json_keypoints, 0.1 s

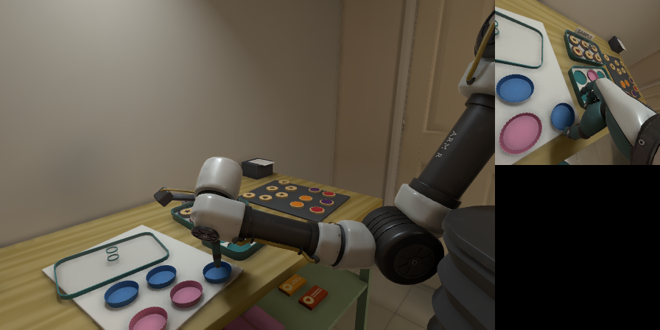R 463 -352 70, 0 -1 -100, 11 -99 1, 51, tips 15 2 124, 15 92 125, 6 43 75, -10 40 66, -21 39 60. Base. Camera 384 191 411, 1 -97 -26, -100 0 -3
{"arm": {"points": [463.2, -351.1, 189.6, 459.3, -316.5, 69.4, 467.1, -386.9, 69.7], "thumb": [15.1, 1.8, 124.1], "index": [14.6, 92.2, 125.2], "middle": [6.0, 43.2, 74.5], "ring": [-9.5, 40.0, 66.0], "little": [-21.0, 38.9, 59.7]}, "base": [0.0, 0.0, 0.000]}

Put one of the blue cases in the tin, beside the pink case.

{"arm": {"points": [464.9, -341.3, 173.3, 461.0, -306.1, 53.3, 468.8, -376.9, 53.4], "thumb": [15.1, 1.1, 124.1], "index": [14.6, 92.4, 125.1], "middle": [6.0, 43.2, 74.2], "ring": [-9.6, 40.4, 65.4], "little": [-21.2, 39.3, 59.3]}, "base": [0.0, -0.2, 0.000]}
